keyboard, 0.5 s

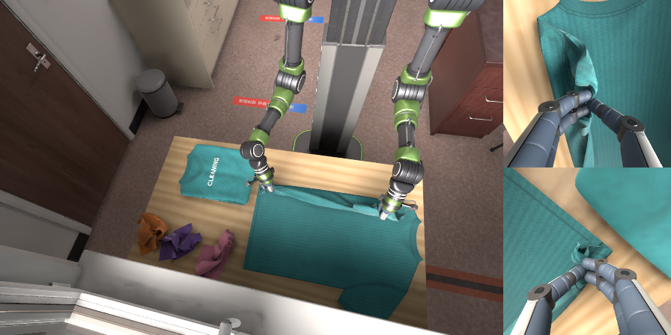R -70 1183 492, 0 100 0, -54 0 84, 0, tips 0 -10 145, 12 1 145, -12 2 147. L 385 1137 347, 0 100 0, -43 0 -90, 0, tips 0 7 145, 12 -2 146, -12 -3 146. Base. Camera 2022, -10 89 44, 99 11 0

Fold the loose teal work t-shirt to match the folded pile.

R> a2 f16 s14 L> a7 f38 s34
